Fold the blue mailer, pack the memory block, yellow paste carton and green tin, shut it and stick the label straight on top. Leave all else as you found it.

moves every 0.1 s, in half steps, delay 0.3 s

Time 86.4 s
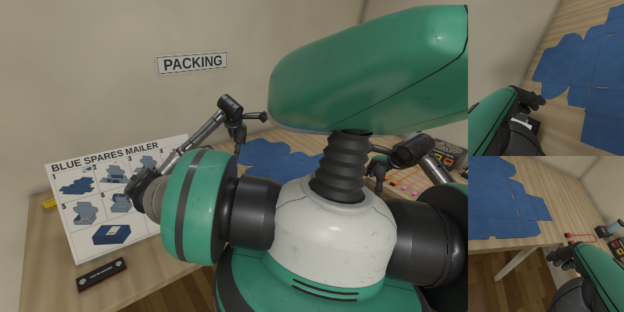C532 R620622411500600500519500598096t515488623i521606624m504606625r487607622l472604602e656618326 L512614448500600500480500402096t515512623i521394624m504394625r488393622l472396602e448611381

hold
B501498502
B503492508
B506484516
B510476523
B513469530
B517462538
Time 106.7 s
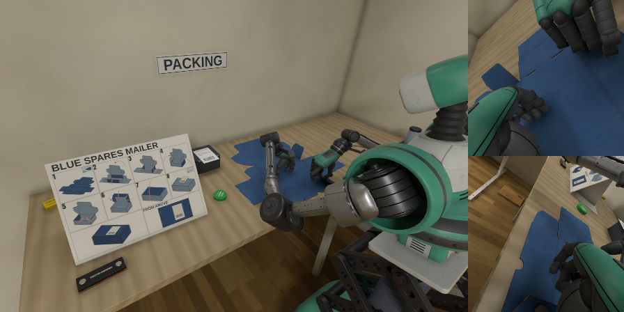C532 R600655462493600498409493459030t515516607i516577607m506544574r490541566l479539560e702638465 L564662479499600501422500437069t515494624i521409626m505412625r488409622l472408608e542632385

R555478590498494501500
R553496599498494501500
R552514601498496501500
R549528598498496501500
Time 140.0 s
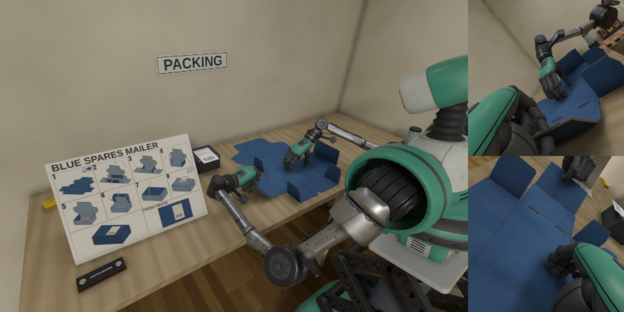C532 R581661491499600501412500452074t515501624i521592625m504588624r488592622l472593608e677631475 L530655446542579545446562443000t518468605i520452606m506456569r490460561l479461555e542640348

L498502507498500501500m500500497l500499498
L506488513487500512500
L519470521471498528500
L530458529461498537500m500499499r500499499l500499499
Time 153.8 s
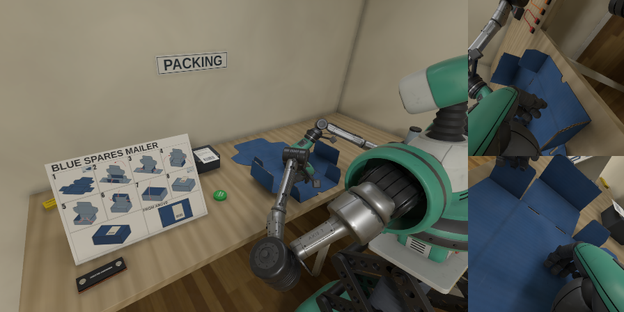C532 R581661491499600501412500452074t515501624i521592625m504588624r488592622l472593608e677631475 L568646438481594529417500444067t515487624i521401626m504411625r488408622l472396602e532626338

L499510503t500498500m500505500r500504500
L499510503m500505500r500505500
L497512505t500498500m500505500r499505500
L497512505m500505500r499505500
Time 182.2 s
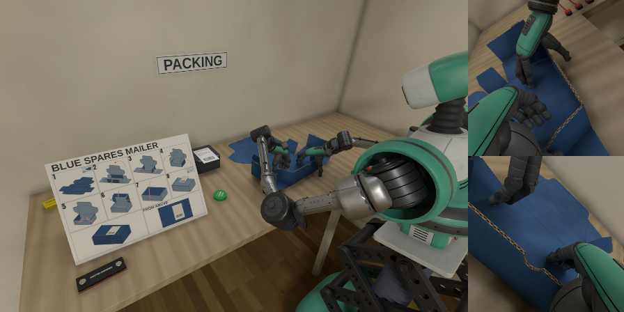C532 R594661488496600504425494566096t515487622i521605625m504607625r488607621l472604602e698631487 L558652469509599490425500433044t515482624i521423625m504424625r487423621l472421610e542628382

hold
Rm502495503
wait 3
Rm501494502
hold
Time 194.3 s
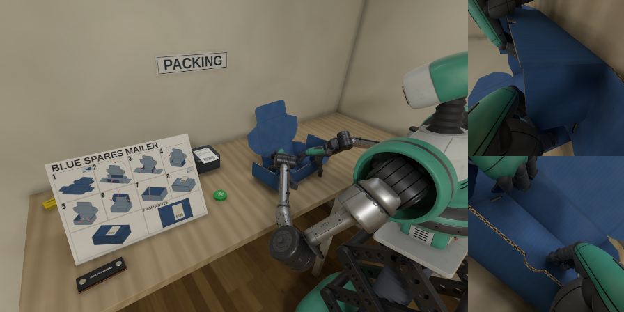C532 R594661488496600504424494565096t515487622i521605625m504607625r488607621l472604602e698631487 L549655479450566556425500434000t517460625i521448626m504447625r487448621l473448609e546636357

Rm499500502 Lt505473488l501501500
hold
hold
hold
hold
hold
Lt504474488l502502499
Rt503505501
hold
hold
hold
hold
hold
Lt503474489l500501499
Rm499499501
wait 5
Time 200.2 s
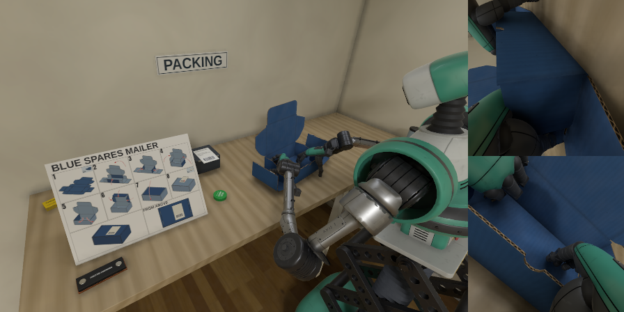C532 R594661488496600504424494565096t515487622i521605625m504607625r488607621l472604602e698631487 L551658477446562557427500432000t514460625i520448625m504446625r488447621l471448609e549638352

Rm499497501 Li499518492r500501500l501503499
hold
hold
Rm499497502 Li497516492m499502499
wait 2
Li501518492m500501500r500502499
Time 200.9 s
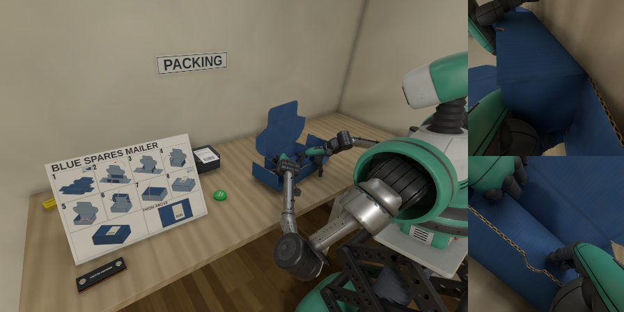C532 R594662488496600504424495565096t515487622i521605625m504607625r488607621l472604602e698631487 L551658477446561558427500432000t515461625i523449626m504447625r488447621l472448609e549638352

hold
hold
Rm499497503
Li498516492r500501500l501503499
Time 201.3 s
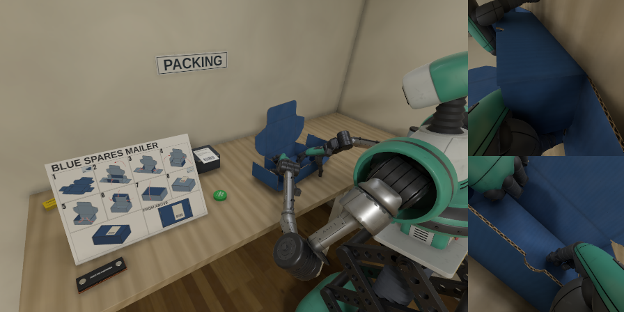C532 R594662488496600504424494565096t515487622i521605625m504607625r488607621l472604602e698631487 L551658476446562557427500432000t513460625i518448625m503447625r488447621l470448610e549638352

hold
hold
Rm499497502
hold
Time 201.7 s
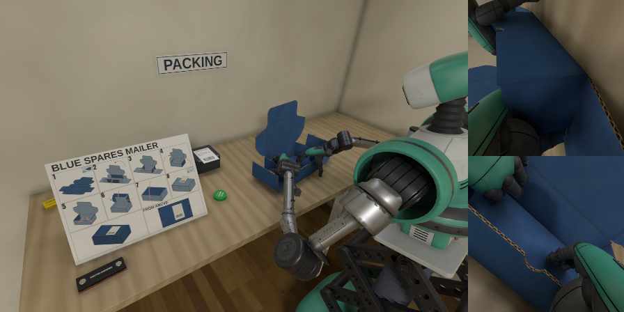C532 R594661488496600504424494565096t515487622i521605625m504607625r488607621l472604602e698631487 L551658477446562557427500432000t514460625i522449626m503446625r487447621l472448609e549638352

hold
hold
hold
Rm499497501
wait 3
L502522506499500498500
L505526511497500497500
L507526515497500497500
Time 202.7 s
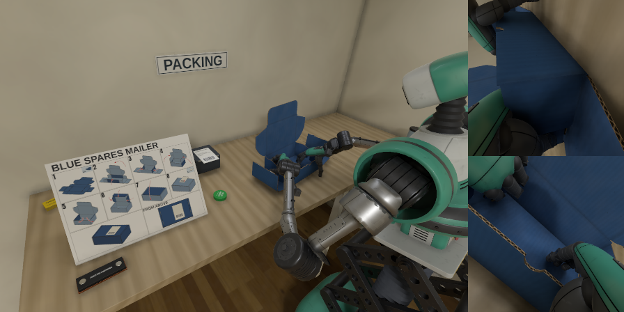C532 R594662488496600504424494565096t515487622i521605625m504607625r488607621l472604602e698631487 L551658477446562557427500432000t515460625i522448625m503446625r487447621l472448609e549638352

Rt502505501 L507526515497500497500
L504526511t507475489i497519491r501502499l501502500
L500524508497500499500
hold
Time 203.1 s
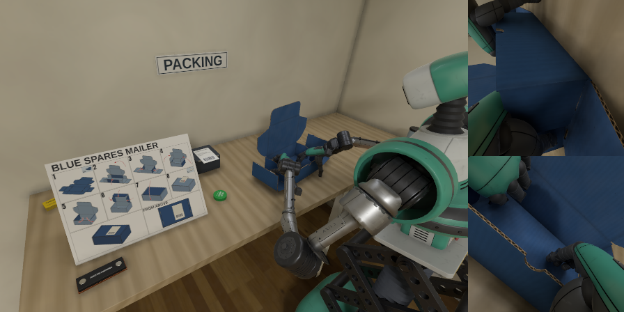C532 R594662488496600504424494565096t515487622i521605625m504607625r488607621l472604602e698631487 L552658478447563557427500432000t516460625i523447626m503447625r487448621l472450609e549639354

hold
Rm499496503 L497522505i499521490m500502499l500501499
hold
hold
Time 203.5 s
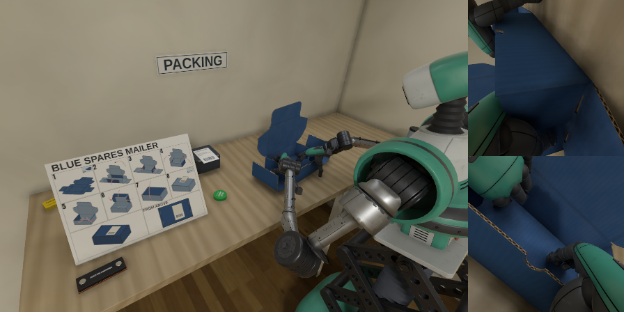C532 R594662488496600504424494565096t515487622i521605625m504607625r488607621l472604602e698631487 L553659478447564556427500431000t516459625i520446626m503447625r488449621l472450610e550639355

hold
hold
hold
hold
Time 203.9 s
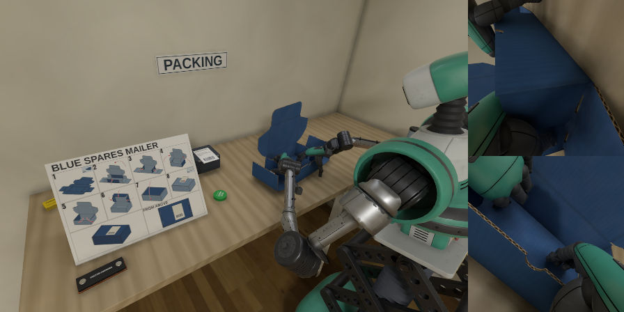C532 R594661488496600504424494565096t515487622i521605625m504606625r488607621l472604602e698631487 L553659478447564556427500431000t516459625i522447626m503447625r488449621l472450609e550639355

hold
Lt505476489m501501499
Rm499497502
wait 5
Rm500497501
Lt504476490l501500500
hold
hold
Rt503505501
hold
hold
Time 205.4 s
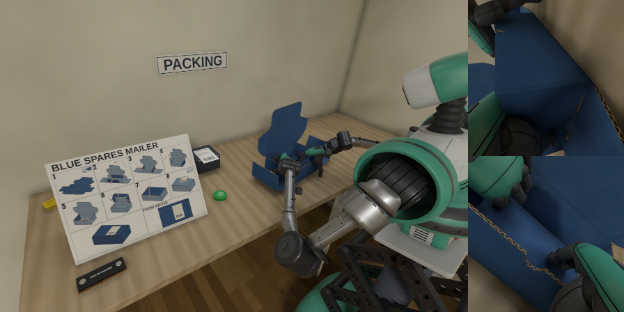C532 R594662488496600504424495565096t515487622i521605625m504607625r488607621l472604602e698631487 L553659478447564556427500431000t516460625i522447626m504447625r488449620l473450609e550639355

hold
Rm499496503
Ll499500500
L498522507503500503500
L496522508506500505500
L494524508504500507500t502473488i497516494m500505498l500501500
L494524508504502507500
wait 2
Rt503505501
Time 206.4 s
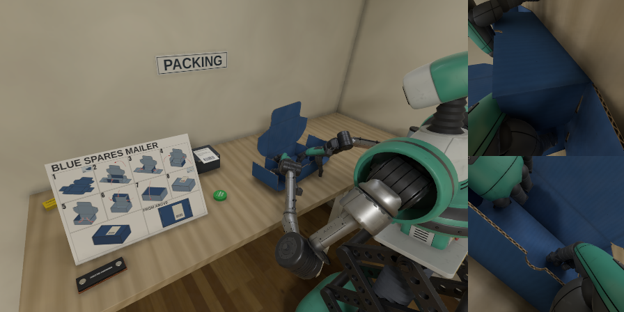C532 R594661488496600504424494565096t515487622i521605625m504607625r488607621l472604602e698631487 L553658479446561558428500431000t516459624i522446626m504447625r488449621l472449609e550640355

hold
Rm499496502
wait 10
Rm499496501
hold
hold
Rt504505501
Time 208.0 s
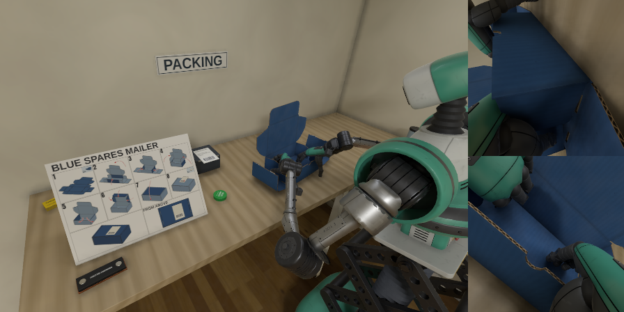C532 R594661488496600504424494565096t515487622i521605625m504607625r488607621l472604602e698631487 L553658479445561558427500431000t515459624i518446626m504447625r488448621l471449610e550639355

hold
hold
Rm499495503
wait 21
Rm499495503
hold
hold
hold
hold
hold
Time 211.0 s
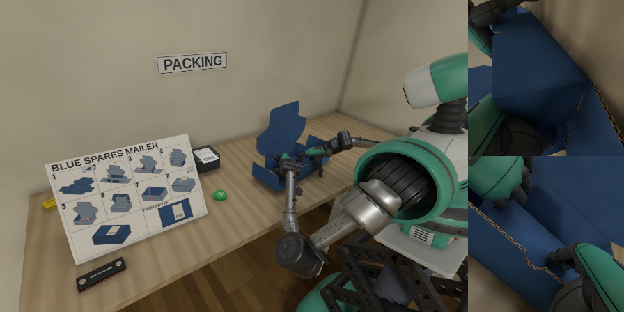C532 R594661488496600504424494565096t515487622i521605625m504607626r488607621l472604602e698631487 L553658479445561557427500431000t515459624i518446626m504447625r488448621l471449610e550639355

Rm499495502
hold
hold
hold
hold
hold
Rm499495501
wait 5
Rm499495503
hold
R501540504
hold
hold
hold
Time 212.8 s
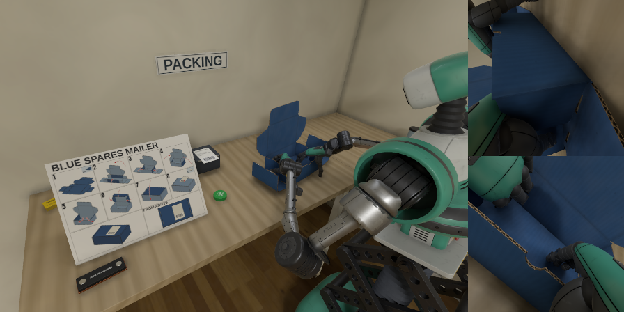C532 R594661488496600504424494565096t515487622i521605625m504606625r488607621l472604602e698631487 L553658479445561558427500431000t515459624i518446626m504447625r488448621l471449610e550639355

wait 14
R501522502497502497500
R502502499497500499500
R500478500500500500500m499494502
R499450498t500500501m500494501
R494422502t497497501m501502499
R493410511498498501500m501504498
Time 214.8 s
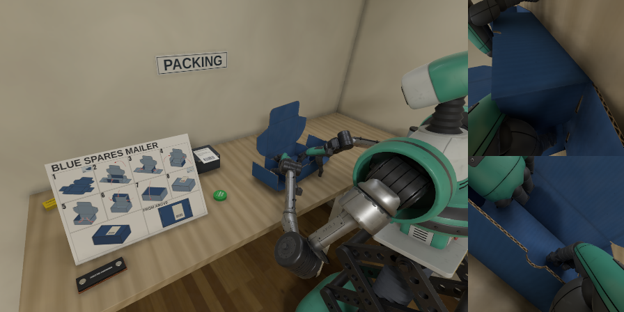C532 R595661488496600504424494564096t518491622i521605625m503604627r488607621l472604602e698631487 L553658479446561558427500431000t515459624i518446626m504447625r488448621l471450610e550640355

R496412522502490506500t497498500
R506426532503480510500t499499500
R516450545505468515500e571458512
R523468556506458521500m500501500e600454498
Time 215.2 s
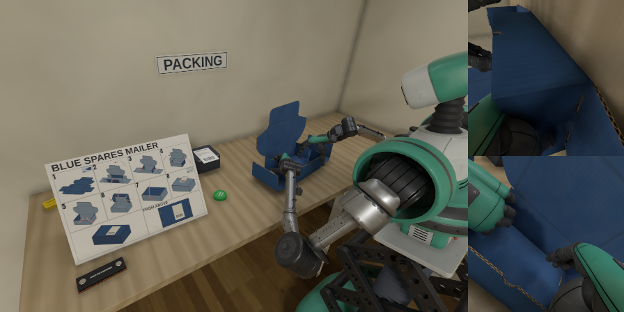C532 R594643488495600504423493564096t516488623i521605625m504605626r488607621l472604602e694628490 L553658479445561558427500431000t515459624i518446626m504447625r488448621l471450610e550640355

R528476558508454525500
R530478558508452527500
R529480560508452527500
R528480563508452525500
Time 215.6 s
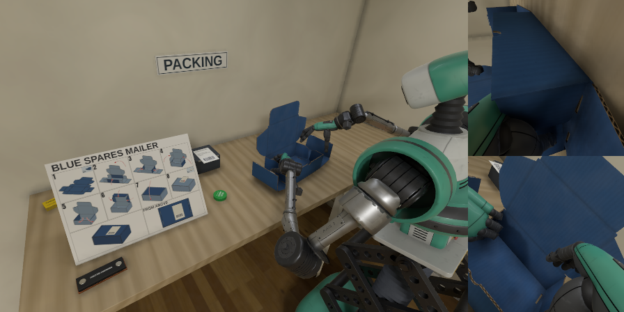C532 R598633498481598506411480541096t515488623i521605625m504606626r488607621l472604602e707620492 L553658479445561558427500431000t515459624i518446626m504447625r488448621l471450610e550639355

R528480565508454525500
R528480565508454525500
R527484561508454525500
R523492554508452525500
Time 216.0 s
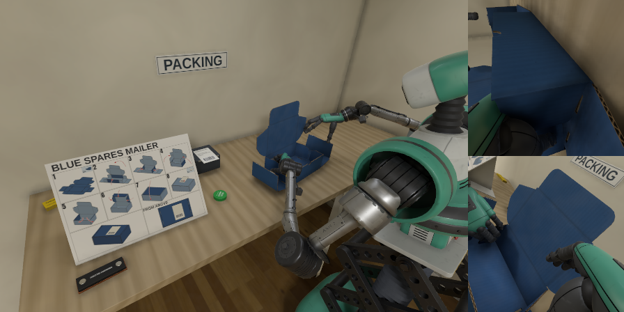C532 R604627509461592501408461507096t515488623i521605625m504606626r488607621l472604602e723609489 L553658479445561558427500431000t515459624i518446626m504447625r488448621l471450610e550639355

R517510543508450527500
R511528530508450527500
R504550520508452525500
R499566511509452522500
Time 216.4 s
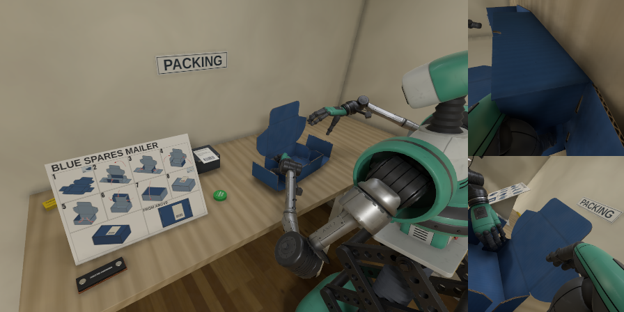C532 R609623521446583490421445474096t515488623i521605625m504606626r488607621l472604602e721614488 L553658479445561558427500431000t515459624i518446626m504447625r488448621l471450610e550639355

R494578502506456521500
R491584497503464518500
R484586488500476515500
R478580482497488509500
